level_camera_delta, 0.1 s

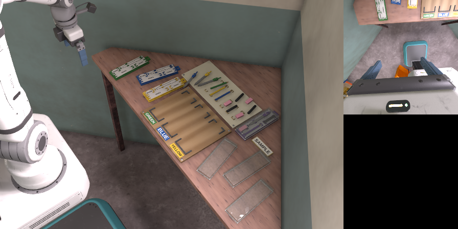R -326 843 907, 0 100 0, 60 0 -80, 110. Base. Camera 1151, 0 80 61, 100 0 0

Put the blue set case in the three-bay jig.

R502501501500500500500 B533500500
